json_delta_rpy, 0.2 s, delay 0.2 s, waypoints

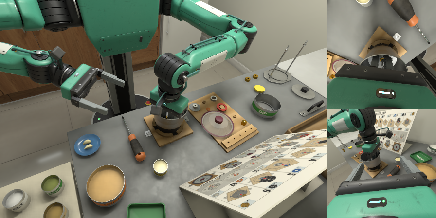R 510 -168 182, 63 73 -26, 76 -65 0, 110. L 579 -18 67, 0 1 -100, -88 -48 0, 15. Base. Camera 906 -230 550, -58 35 -74, 46 89 6

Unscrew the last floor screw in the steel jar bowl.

{"right": {"position": {"x": 0.1, "y": -0.2, "z": 0.2}, "rotation": {"roll": 0.2, "pitch": 0.4, "yaw": 0.0}}, "left": {"position": {"x": 0.6, "y": -0.6, "z": -7.2}, "rotation": {"roll": 0.0, "pitch": 0.0, "yaw": 0.1}, "grip": 0.00}, "base": {"forward": 0.1, "left": 0.3, "turn_left": 0.0}}
